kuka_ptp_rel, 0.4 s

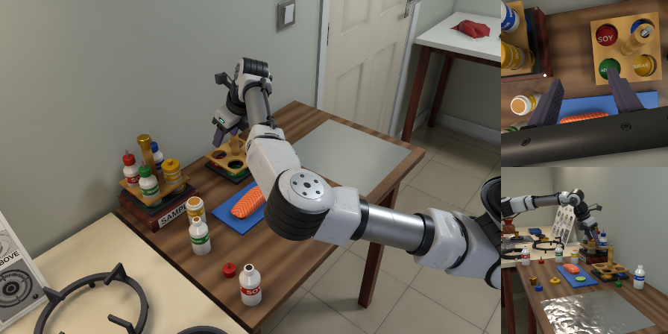R joints -40 106 83 85 -86 -79 133, 893 -45 173, 45 -1 -89, -2 -100 0, 56. Torso joints 588. Base. Camera 301 578 735, 50 -61 -62, -80 -60 -5

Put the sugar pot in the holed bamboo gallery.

PTP_REL {A1 -10.92, A2 -2.14, A3 0.76, A4 8.91, A5 3.93, A6 1.09, A7 -6.79}
GRIP(60.4)
